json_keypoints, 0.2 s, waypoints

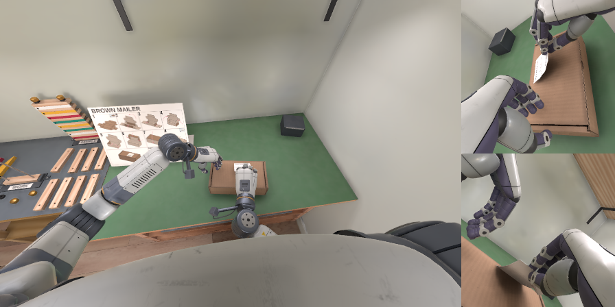R 421 -108 143, 69 -25 -68, 69 -7 72, 0, tips 15 41 124, 22 51 126, 4 51 126, -12 45 120, -28 49 110. L 461 21 127, 0 0 -100, -30 96 0, 34, tips 14 -22 124, 21 -72 125, 4 -71 125, -12 -72 122, -28 -74 109. Base. Head -9 54. Camera 122 -11 704, 58 -9 -81, -15 -99 0
{"right": {"points": [339.0, -78.5, 225.1, 414.6, -107.8, 136.1, 428.4, -109.1, 150.5], "thumb": [15.4, 40.9, 123.9], "index": [22.1, 50.9, 125.6], "middle": [3.7, 51.0, 125.6], "ring": [-11.7, 44.6, 120.4], "little": [-27.6, 49.2, 109.5]}, "left": {"points": [461.0, 21.0, 247.1, 453.2, 46.8, 127.0, 469.3, -5.2, 127.1], "thumb": [14.4, -22.2, 124.2], "index": [20.9, -71.6, 125.4], "middle": [4.1, -71.5, 125.1], "ring": [-12.2, -72.1, 121.7], "little": [-27.7, -74.3, 109.3]}, "base": [0.0, 0.0, 0.000], "head": [-0.150, 0.950]}

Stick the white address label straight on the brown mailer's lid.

{"right": {"points": [323.1, -75.1, 203.4, 404.0, -105.2, 119.4, 416.9, -106.4, 134.7], "thumb": [17.1, 59.3, 116.0], "index": [19.8, 37.7, 119.8], "middle": [4.4, 44.2, 121.8], "ring": [-11.8, 44.7, 120.5], "little": [-27.7, 49.1, 109.5]}, "left": {"points": [461.0, 21.0, 247.1, 453.2, 46.9, 127.0, 469.4, -5.4, 127.1], "thumb": [14.2, -21.5, 124.2], "index": [20.8, -72.3, 125.0], "middle": [4.1, -71.4, 125.1], "ring": [-12.2, -72.0, 121.7], "little": [-27.7, -74.1, 109.3]}, "base": [0.0, 0.1, 0.000], "head": [-0.149, 0.948]}
